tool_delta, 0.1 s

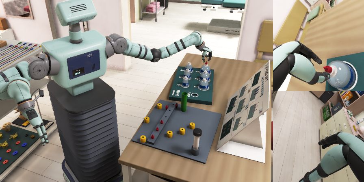R -404 693 793, 0 100 0, 59 0 -81, 81, tips 13 -10 103, 18 89 104, 3 90 105. L 456 805 1651, 1 100 1, -94 1 -34, 14, tips 13 -21 105, 13 -58 105, 5 -37 61. Base. Camera 925, -2 53 85, 100 3 0

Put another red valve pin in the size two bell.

R500500500500500500500 L513515474500500502501t500501500i500501500m500500501 B500500500
